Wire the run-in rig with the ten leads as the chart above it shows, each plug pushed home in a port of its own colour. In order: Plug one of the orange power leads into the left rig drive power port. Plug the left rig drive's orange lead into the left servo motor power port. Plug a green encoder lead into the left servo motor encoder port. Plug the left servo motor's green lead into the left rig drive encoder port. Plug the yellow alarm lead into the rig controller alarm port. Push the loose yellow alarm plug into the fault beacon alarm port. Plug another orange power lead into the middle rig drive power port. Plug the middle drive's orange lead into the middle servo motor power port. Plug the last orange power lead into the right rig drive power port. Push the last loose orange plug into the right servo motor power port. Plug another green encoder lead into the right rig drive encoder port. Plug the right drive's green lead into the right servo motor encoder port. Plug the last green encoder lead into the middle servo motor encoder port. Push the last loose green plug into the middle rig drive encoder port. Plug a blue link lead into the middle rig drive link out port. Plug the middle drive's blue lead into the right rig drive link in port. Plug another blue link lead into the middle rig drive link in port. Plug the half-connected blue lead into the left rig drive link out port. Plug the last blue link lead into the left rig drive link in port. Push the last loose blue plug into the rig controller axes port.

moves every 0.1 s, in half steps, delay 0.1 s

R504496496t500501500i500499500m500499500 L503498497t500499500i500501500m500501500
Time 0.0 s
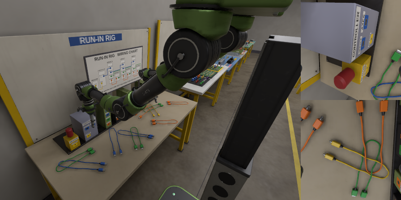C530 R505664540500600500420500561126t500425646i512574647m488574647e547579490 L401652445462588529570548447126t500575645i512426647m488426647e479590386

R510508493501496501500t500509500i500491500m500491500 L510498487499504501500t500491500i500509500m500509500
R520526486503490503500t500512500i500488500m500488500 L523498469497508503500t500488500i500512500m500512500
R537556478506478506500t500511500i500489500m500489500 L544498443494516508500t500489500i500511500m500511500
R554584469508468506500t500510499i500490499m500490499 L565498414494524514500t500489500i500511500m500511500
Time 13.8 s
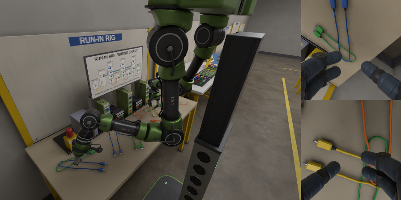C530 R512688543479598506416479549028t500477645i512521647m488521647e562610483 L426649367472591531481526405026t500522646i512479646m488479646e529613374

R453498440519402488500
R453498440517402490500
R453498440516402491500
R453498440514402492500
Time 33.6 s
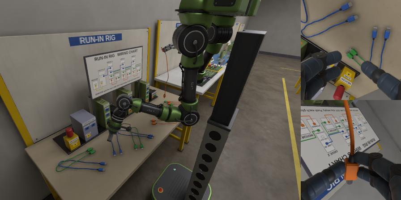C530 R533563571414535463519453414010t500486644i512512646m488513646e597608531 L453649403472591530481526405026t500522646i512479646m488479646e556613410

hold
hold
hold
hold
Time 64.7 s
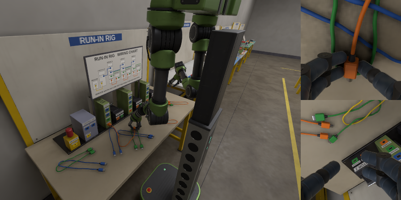C530 R561650582463591518415474455028t500477646i512522647m488522647e583613481 L477706484489599508402491482013t500516645i512486646m488485646e515615406

L497466500
L492452503
L487446502500494500500
L478446507506478498500
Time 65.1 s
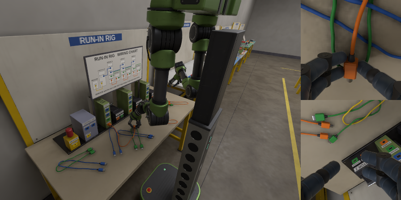C530 R561650582463591518415474455028t500477646i512522647m488522647e583613481 L476700485489599508402491482012t500515645i512486646m488485646e515614404

L470448510510460497500
L457452516517440493500
L445460520520424490500
L433480524522414486500
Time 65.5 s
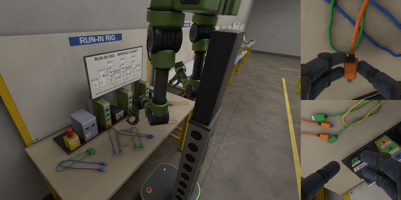C530 R561649582463591518415474455028t500477646i512522647m488522647e583613481 L470692487490599513410496456012t500515645i512486646m488485646e515615408

L426502527522412486500
L421520534518426487500
L420528539513444491500t500488495i500510496m500510496
L426524542t500486494i500511496m500512496
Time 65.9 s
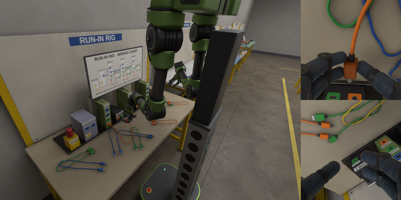C530 R561650582463591518415474455028t500477646i512522647m488522647e583613481 L458694492490598519436508424012t500515645i512486646m488485646e509614420

L440516537503484498500t500484493i500512495m500513495
L462506526i500513495
L481502511
Lt500489496i500509497m500509497
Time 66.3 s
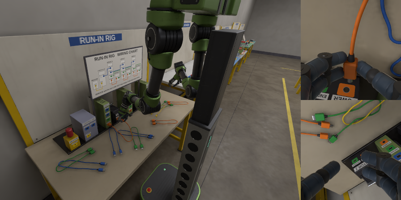C530 R561650582463591518415474455028t500477646i512522647m488522647e583613481 L450696497490598520442510419012t500515645i512486646m488485646e504612428

hold
hold
hold
L492502506500504500500
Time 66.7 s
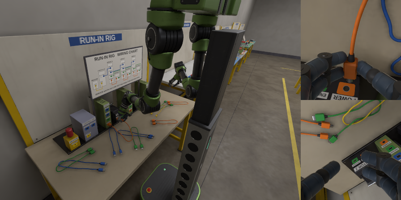C530 R561650582463591518415474455028t500477646i512522647m488522647e583613481 L450696497490598520442510419012t500515645i512486646m488485646e504612428

L485504513502508499500
L479504518502510499500
L477504519502508499500
L477502517
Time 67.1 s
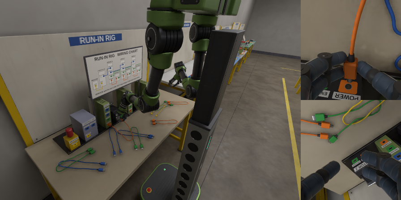C530 R561650582463591518415474455028t500477646i512522647m488522647e583613481 L447697500491597520438511422012t500515645i512486646m488485646e502611431

L482500513
L486500511
L487498509
L487498509
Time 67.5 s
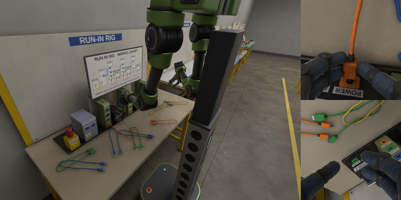C530 R561650582463591518415474455028t500477646i512522647m488522647e583613481 L444697502491597521438511423012t500515645i512486646m488485646e500610434

L488500507
L489498506t500487495i500511496m500511496
Lt500486494i500512495m500513495
Lt500484493i500513494m500514494
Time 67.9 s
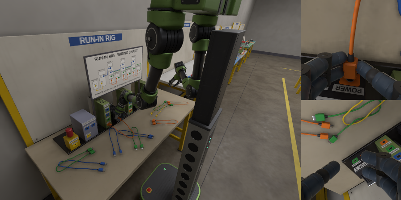C530 R561649582463591518415474455028t500477646i512522647m488522647e583613481 L444697503492598520438511423012t500515645i512486646m488485646e499609436

hold
Li500513495m500514495
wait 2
L496498501
L494498502
L489498506
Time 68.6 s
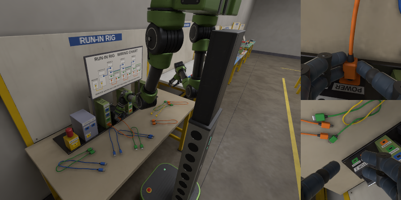C530 R561650582463591518415474455028t500477646i512522647m488522647e583613481 L443697503492598520438511423011t500514645i512486646m488485646e499609436

L484498509
L479498513
L476498515501500502500
hold
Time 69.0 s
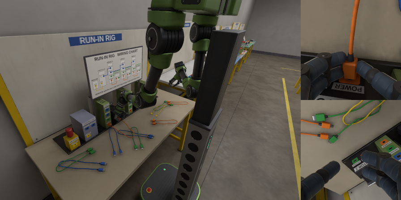C530 R562649582462591518415474455028t500477646i512522647m488522647e583613481 L443698504492598520437511423011t500514644i512486646m488485646e497608437

hold
L491498504
L497496500
L502498496
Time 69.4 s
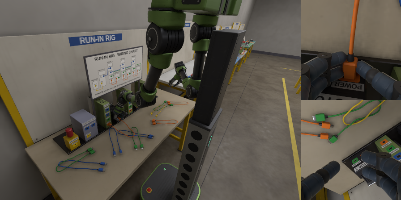C530 R561649582463591518415474455028t500477646i512522647m488522647e583613481 L442698504492598520437511423012t500514645i512486646m488485647e497608438

L506498495
hold
hold
hold
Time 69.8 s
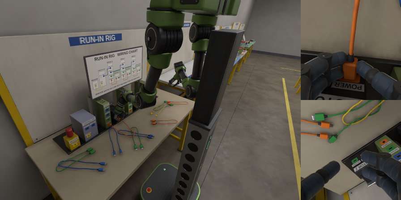C530 R561650582463591518415474455028t500477646i512522647m488522647e583613481 L442698504491597521437511423011t500514645i512486646m488485647e498609436

L504498495
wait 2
L500498497t500488495i500509497m500510496
L499498498t500496499i500503499m500504499
Lt500501500i500499500m500499500
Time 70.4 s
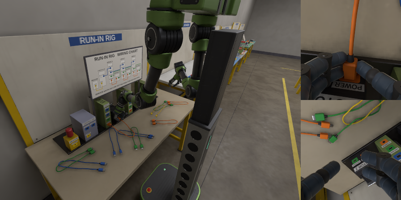C530 R561650582463591518415474455028t500477646i512522647m488522647e583613481 L442697504491597521437511423012t500515645i512486647m488485647e498609436

Lt500502500i500498500m500498500
Lt500503500i500497500m500497500
Lt500504500i500496500m500496500
Lt500503500
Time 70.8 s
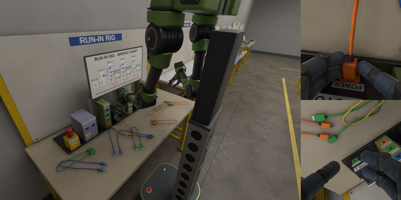C530 R561650582463591518415474455028t500477646i512522647m488522647e583613481 L442697504491597521437511423019t500518645i512482647m488481647e498609436

hold
L503496498t500502500
L510484493i500499500
L517470485
L521460467
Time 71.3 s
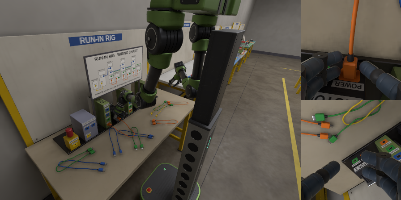C530 R561650582463591518415474455028t500477646i512522647m488522647e583613481 L443696504491597521437511423024t500521645i512480647m488479647e499609435

L521456447502498499500
L507464425505482496500
L486474411508460494500
L468484407512438489500
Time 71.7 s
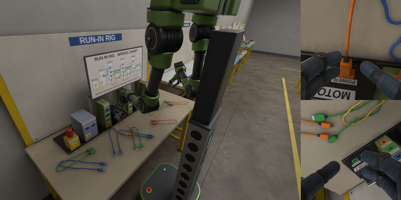C530 R561650582463591518415474455028t500477646i512522647m488522647e583613481 L445690496491597521441512420024t500521645i512480647m488479647e504612425

L460490408515420484500t500504501i500497500m500497500
L459492411519412481500
L459494414519408479500
L459494414519406479500t500501500
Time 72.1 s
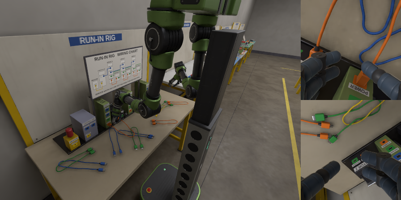C530 R561650582463591518415474455028t500477646i512522647m488522647e583613481 L439689482489596526479523405030t500524646i512477647m488477647e504613420

L460494415519406476500
L460494415519408476500
L459494414521408475500
L459494414523408473500
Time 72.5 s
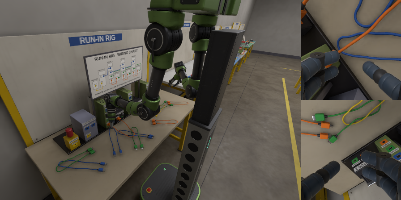C530 R561649582463591518415474455028t500477646i512522647m488522647e583613481 L432688469487594531530533411031t500525646i512477647m488476647e502613417

L459494414521408472500
L460494415523410471500
L460494415522410469500
L460494415523410468500
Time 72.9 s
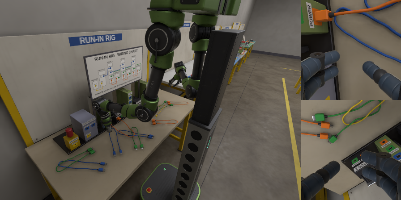C530 R561649582463591518415474455028t500477646i512522647m488522647e583613481 L426687456485592535573534441031t500525646i512477647m488476647e499613414

L457492415522410466500
L459494414524412465500
L461494414523412463500
L465494412524414462500
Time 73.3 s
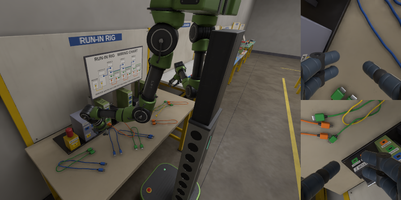C530 R561649582463591518415474455028t500477646i512522647m488522647e583613481 L419686443484591539597523487031t500525646i512477647m488476647e493612410

L468494412523414461500
L469496411523414461500
L472496411522414459500
L475496409524414458500
